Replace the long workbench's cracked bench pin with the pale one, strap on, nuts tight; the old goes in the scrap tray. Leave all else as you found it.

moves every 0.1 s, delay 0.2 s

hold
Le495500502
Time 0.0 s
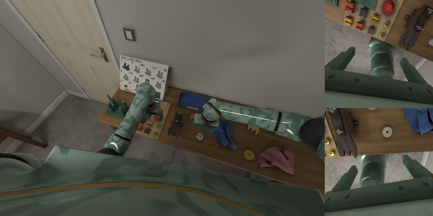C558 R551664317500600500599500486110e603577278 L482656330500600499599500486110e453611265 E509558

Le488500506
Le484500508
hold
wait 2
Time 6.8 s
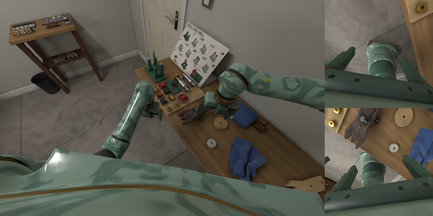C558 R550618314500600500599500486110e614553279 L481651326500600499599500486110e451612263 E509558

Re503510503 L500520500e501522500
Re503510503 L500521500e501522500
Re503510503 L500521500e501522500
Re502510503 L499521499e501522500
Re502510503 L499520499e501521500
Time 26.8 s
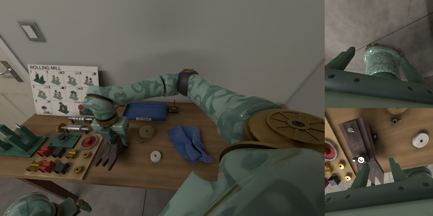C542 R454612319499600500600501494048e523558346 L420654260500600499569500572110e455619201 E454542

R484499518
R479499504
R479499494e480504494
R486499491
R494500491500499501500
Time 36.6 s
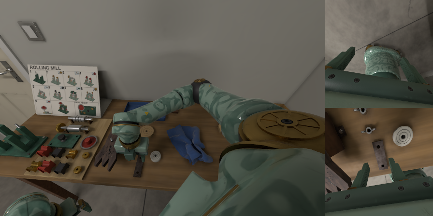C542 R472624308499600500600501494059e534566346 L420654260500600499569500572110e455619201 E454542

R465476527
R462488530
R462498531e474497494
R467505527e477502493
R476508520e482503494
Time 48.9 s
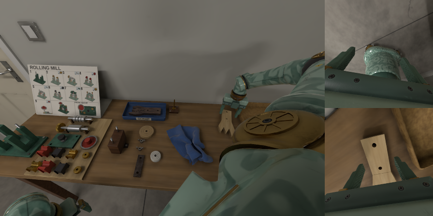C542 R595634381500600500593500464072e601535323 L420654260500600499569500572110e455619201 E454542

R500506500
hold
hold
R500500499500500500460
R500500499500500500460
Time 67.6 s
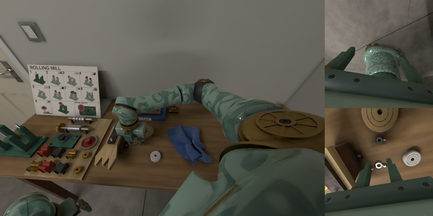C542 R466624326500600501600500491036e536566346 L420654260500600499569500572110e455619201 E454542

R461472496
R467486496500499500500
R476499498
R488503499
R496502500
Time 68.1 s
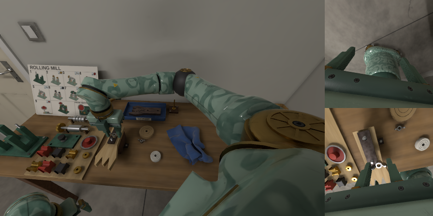C542 R448609324501600500600499494036e517557345 L420654260500600499569500572110e455619201 E454542

hold
hold
R501502499e501506499
R501505499500500501500
R500506499
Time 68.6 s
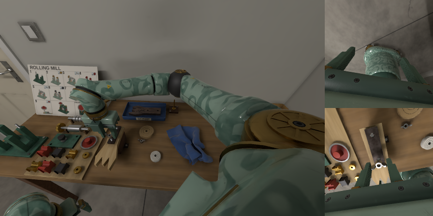C542 R444610324500600501600500494036e514557343 L420654260500600499569500572110e455619201 E454542

R500506500
R500506500
R500506499
hold
R500501500
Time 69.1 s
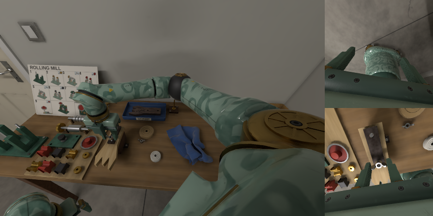C542 R444613324500600500600500494036e515561343 L420654260500600499569500572110e455619201 E454542

hold
hold
R501499500500500500511
hold
hold
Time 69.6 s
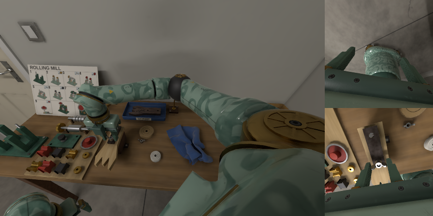C542 R444614324500600500600500494036e514561343 L420654260500600499569500572110e455619201 E454542

hold
R500499498
R501497492
R502495486
R505495489
R507496497
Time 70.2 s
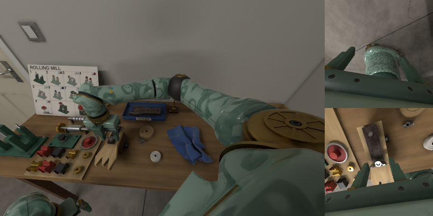C542 R444613322500600500600500494047e514561343 L420654260500600499569500572110e455619201 E454542

R507498513
R506499526
R512500526
R519500516
R522500501
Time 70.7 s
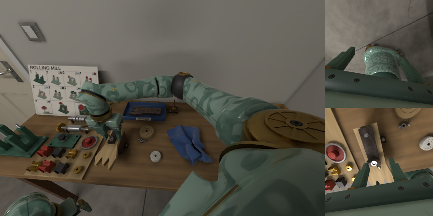C542 R447612325500600500600500494047e518560344 L420654260500600499569500572110e455619201 E454542

R520499490
R512500478
R502500472
R490500475e482507494
R481500484
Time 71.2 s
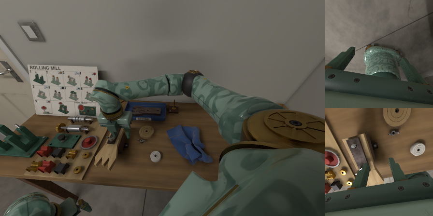C542 R456612324499600501600501494048e525560346 L420654260500600499569500572110e455619201 E454542

R478500498
R480499510
R488499521
R499500528
R511500525
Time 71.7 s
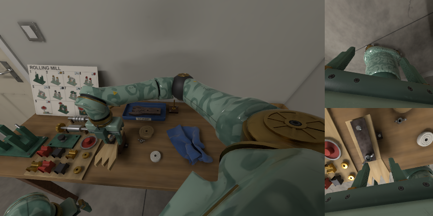C542 R448612319500600500600500494047e516561344 L420654260500600499569500572110e455619201 E454542

R519500516
R522499501500500500500
R521499489
R512500478
R502501472
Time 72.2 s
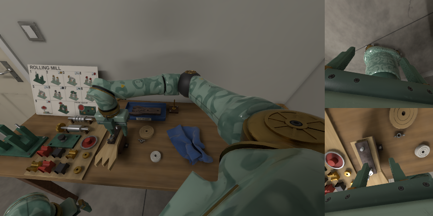C542 R453612328499600500600501494048e524559346 L420654260500600499569500572110e455619201 E454542

R490500475
R481499484e478505493
R478499498
R480500510
R489500521
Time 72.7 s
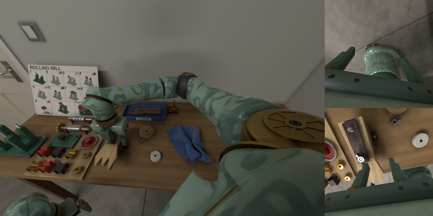C542 R452612318500600500600500494047e520561345 L420654260500600499569500572110e455619201 E454542

R499500528
R510500525
R519500516
R523499501
R521499489
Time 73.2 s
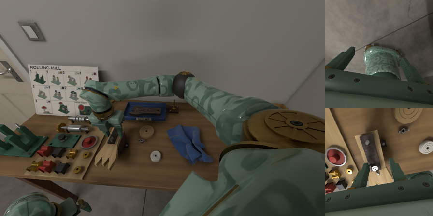C542 R448613327500600500600500494048e519560345 L420654260500600499569500572110e455619201 E454542

R512500478
R502500472
R490500475
R482500483e478505493
R480500496e481504493
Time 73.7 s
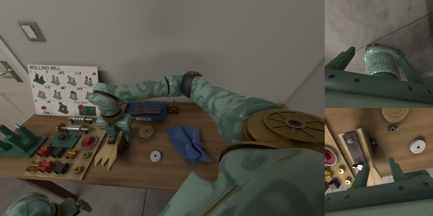C542 R456613321500600500600500494047e524560346 L420654260500600499569500572110e455619201 E454542

R481500504500498500500
R483501506500492501500
R486503506500485501500
R492504511500481500500
R498503515500478500500
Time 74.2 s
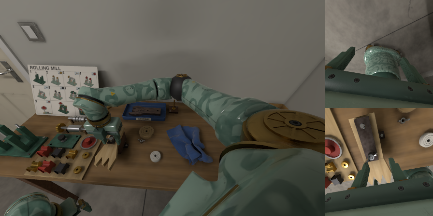C542 R446613319500600500600500499047e515561343 L420654260500600499569500572110e455619201 E454542

R500501510500466501500
R501500503500454500500
R500499500500448500500e499490502
R500500500500451500500
R501500500500469500500
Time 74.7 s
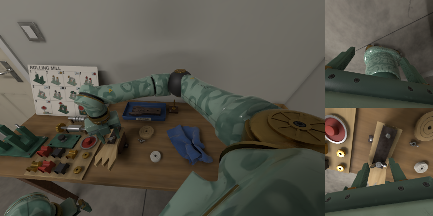C542 R444615324500600500585500553047e514556344 L420654260500600499569500572110e455619201 E454542

R500499500500489500500
hold
R500500499500500500460
R501500499500500500460
R501499500500500500464
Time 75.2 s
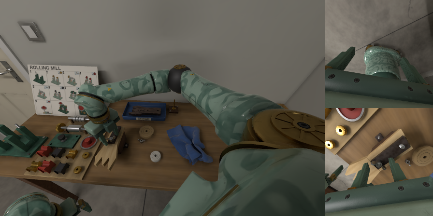C542 R444615324500600500550500586047e514554344 L420654260500600499569500572110e455619201 E454542

hold
R500499500500503500500
R500499500500511500500
R500499500500519500500
R501499499500515500500
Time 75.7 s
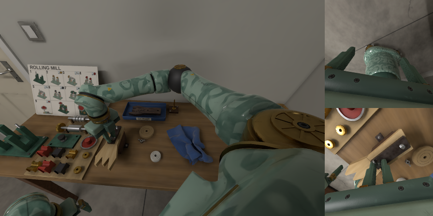C542 R444615324500600500550500586014e514554344 L420654260500600499569500572110e455619201 E454542

R501499499500507500500
hold
hold
R501499499500503500533
hold
hold
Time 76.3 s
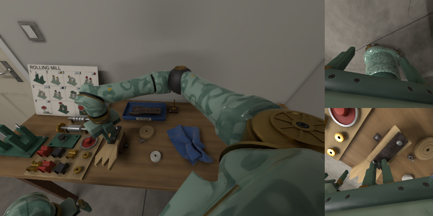C542 R444615324500600500564500577015e514554344 L420654260500600499569500572110e455619201 E454542

hold
hold
R500499500
hold
hold
R501493500
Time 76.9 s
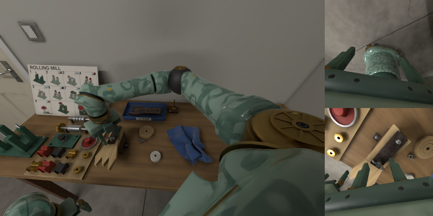C542 R444615324500600500565500576048e514555344 L420654260500600499569500572110e455619201 E454542

R503480501
R509476503500503500500
R518483507500510500500
R523492510500515500500
R525498512500517500500e525505506
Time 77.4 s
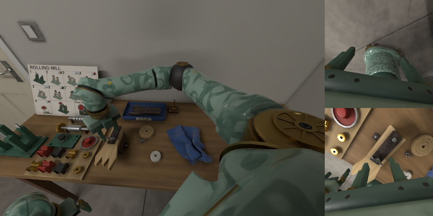C542 R446608324500600500567500574048e516551345 L420654260500600499569500572110e455619201 E454542

R524502511500518499500
R524506510500519499500
R523509510500518500500
R522513510500518500500
R520516509500518500500
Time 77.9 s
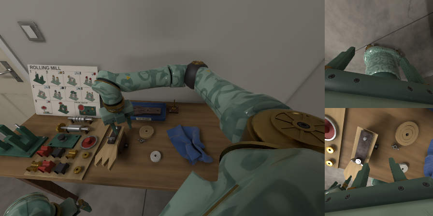C542 R458607331500600500587500549048e529552348 L420654260500600499569500572110e455619201 E454542

R517518508500518500500
R514521506500518499500
R512523505500518499500
R510525504500518500500
R507525503501518500500
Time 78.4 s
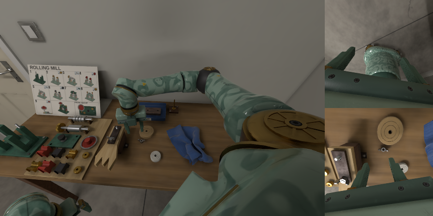C542 R468617335500600500599500517048e540558349 L420654260500600499569500572110e455619201 E454542

R505525502501515500500
R503525500500511500500
R501519500500507500500
R501508500
R501501500
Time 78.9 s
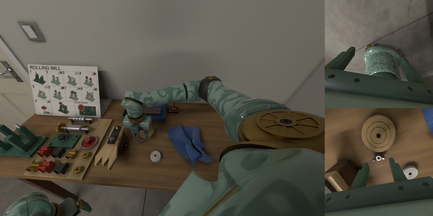C542 R472631337500600500599500488048e543566347 L420654260500600499569500572110e455619201 E454542

hold
hold
R500507500500499500500
R499515500500498500500
R499516499
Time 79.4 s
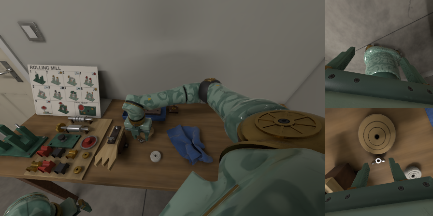C542 R472633337500600500599500485048e543567346 L420654260500600499569500572110e455619201 E454542

R500511499e501509497
R501506500
hold
hold
R500499499500500501460
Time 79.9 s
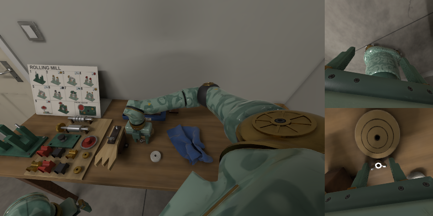C542 R472639337500600500599500487048e543571345 L420654260500600499569500572110e455619201 E454542

R500499499500500501460
R500499500500500500460
R500500500500500500490
R500500499500500500490
R500499499500500500490
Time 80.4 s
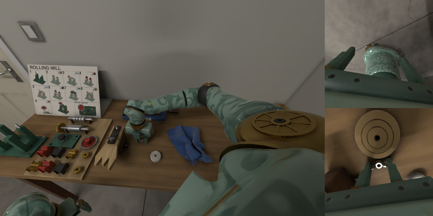C542 R472639337500600500599500487036e543571345 L420654260500600499569500572110e455619201 E454542

hold
hold
R500500500
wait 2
R499486500
R497471500500499500500
R492461501500498499500
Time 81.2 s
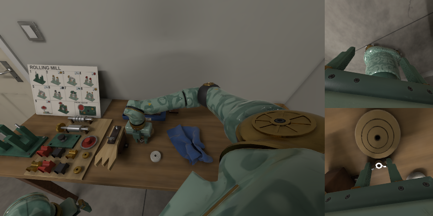C542 R472639337500600500599500487036e543571345 L420654260500600499569500572110e455619201 E454542

R485456501500498499500
R476457502500498500500
R469462504500497500500
R463468505500497499500
R460473505500498500500
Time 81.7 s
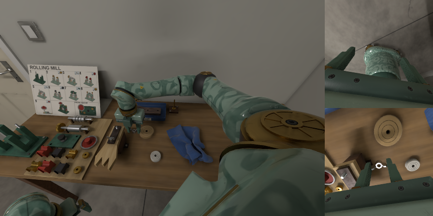C542 R463618338500600500600500490036e537561348 L420654260500600499569500572110e455619201 E454542

R465481504500498500500
R473488503
R485494502
hold
hold
